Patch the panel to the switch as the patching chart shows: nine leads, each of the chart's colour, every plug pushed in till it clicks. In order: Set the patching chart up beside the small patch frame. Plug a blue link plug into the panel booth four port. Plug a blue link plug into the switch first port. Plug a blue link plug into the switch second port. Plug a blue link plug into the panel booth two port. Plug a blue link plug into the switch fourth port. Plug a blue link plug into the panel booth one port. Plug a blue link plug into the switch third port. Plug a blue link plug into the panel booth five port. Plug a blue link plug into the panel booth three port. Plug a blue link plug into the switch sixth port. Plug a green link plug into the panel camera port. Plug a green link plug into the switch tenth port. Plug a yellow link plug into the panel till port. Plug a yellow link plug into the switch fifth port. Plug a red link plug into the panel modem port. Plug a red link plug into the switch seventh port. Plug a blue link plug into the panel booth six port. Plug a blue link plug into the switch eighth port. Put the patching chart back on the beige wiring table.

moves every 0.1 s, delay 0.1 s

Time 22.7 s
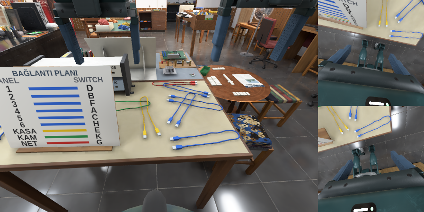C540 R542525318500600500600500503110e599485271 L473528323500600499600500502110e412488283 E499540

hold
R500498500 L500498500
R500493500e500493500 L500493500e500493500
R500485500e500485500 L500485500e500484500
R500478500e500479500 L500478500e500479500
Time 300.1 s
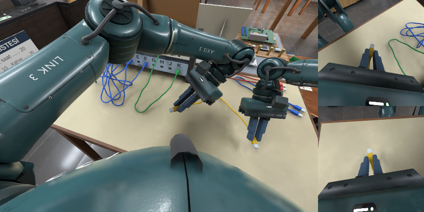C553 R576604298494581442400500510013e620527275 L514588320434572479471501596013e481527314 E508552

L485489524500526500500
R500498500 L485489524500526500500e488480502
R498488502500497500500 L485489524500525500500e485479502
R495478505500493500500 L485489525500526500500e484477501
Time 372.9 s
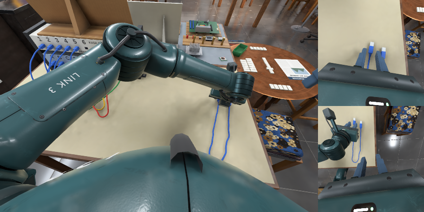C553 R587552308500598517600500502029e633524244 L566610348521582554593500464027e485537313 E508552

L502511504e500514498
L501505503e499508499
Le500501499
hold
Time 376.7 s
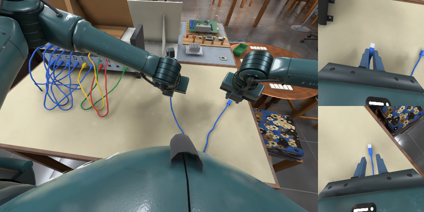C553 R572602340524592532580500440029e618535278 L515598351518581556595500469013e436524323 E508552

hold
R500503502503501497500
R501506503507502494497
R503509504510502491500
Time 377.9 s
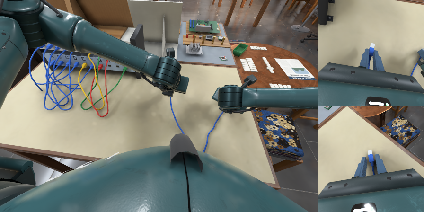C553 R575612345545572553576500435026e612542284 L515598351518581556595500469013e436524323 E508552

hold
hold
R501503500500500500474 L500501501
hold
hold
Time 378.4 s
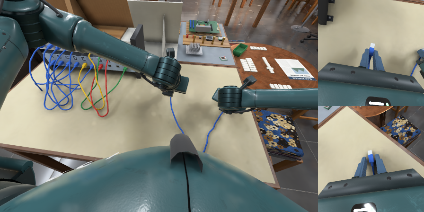C553 R575612345545571554576501435023e612543284 L515598351518581556595500469013e436524323 E508552

hold
hold
hold
hold
R502490499 L492489497500499500500
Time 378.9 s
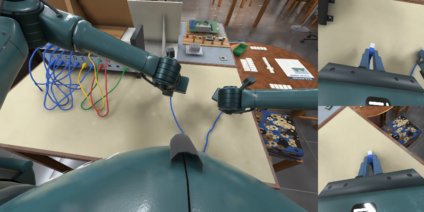C553 R575612345545571554576501435013e612543284 L515598351518581556595500469013e436524323 E508552

R501475499 L483477494499498500500
R497458498500498500500 L474466491499496499500
R494451495499496500500 L469460489500496499500
R490450491499493500500 L466457488500496500500
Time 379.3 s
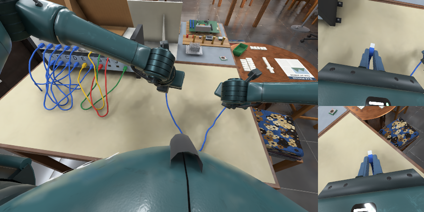C553 R575603344545571554577500436013e614538283 L509589349517581556596499472013e429519321 E508552

R485451486500490500500 L466456488500496501500
R482452483500487500500 L466456489500495501500
R481453482500485500500e507474487 L466457489500495500500e466478476
R480454482500485500500 L465456488499496500500
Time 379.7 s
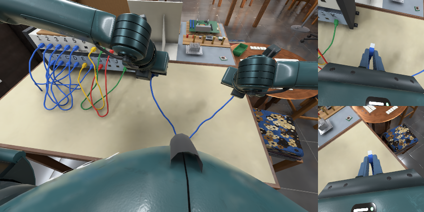C553 R569582339536572559585500448013e618528278 L494571344514581558597500477013e414509313 E508552

R479454482500485500500 L466457488499496501500
R480454482499485500500 L469461489500496501500
R481455482499486500500 L474467491500496500500
R483460484500487500500 L482477494
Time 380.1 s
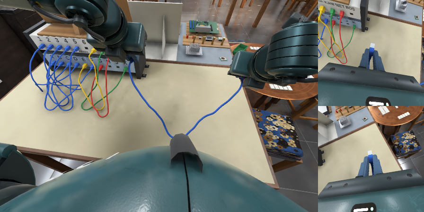C553 R562565332524571566594500465013e620519272 L482556339511581558598500482013e400504302 E508552

R485466487500489500500 L490487497
R490477491500492500500 L496494500
R494486495500496500500
R497494498
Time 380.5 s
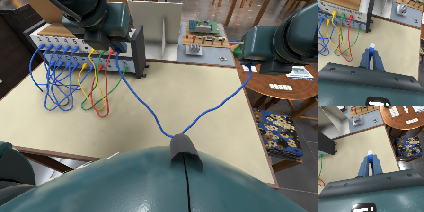C553 R555549325512572569599499483013e621513268 L475548337509581558599499485013e395503297 E508552

hold
hold
hold
hold
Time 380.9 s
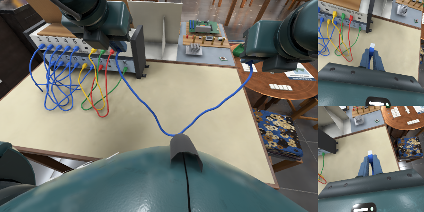C553 R554547325511572569599499485013e621512268 L475547337509581558599499485013e395503297 E508552

hold
B500503500
B500508500
B500514500
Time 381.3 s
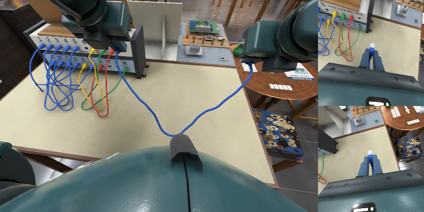C553 R554547325511572569599499484013e620512268 L475547337509581558599499485013e395503297 E508552

B500520500
B500526499
B500530499
B500533499
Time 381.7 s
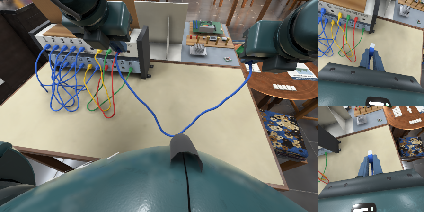C553 R554547325511572569599500484013e620513268 L475547337509581558599500485013e395503297 E508552

B500535500
B501536500
B501537500
B500536499
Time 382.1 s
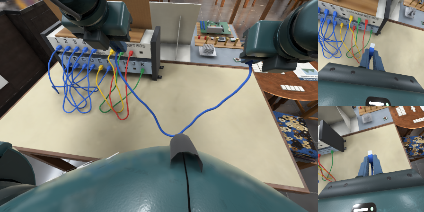C553 R554547325511572569599499484013e621512268 L475547337509581558599499485013e395503297 E508552

B500534499
B500531499
B500527500
L500500500 B500522500
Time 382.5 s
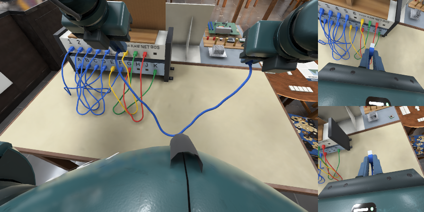C553 R554547325511572569599499484013e621512268 L475547337509581558599499485013e395503297 E508552

B500516500
R501500500500499501500 B500511500
R501500500
hold
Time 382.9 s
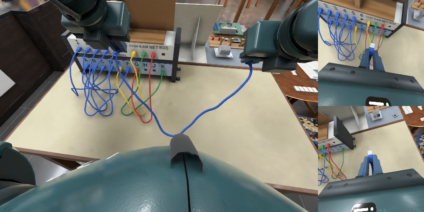C553 R554547325511572569599500485013e621513268 L475547337509581558599499485013e395503297 E508552

hold
hold
hold
hold
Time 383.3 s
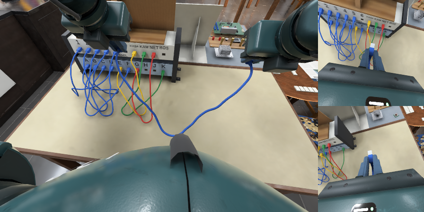C553 R554547325510572569599500485013e621513267 L475547337509581558599499485013e395503297 E508552

R488504506 L489506507
R475508514 L477512514
R461511521 L464519522
R454513524 L458522526501499501500
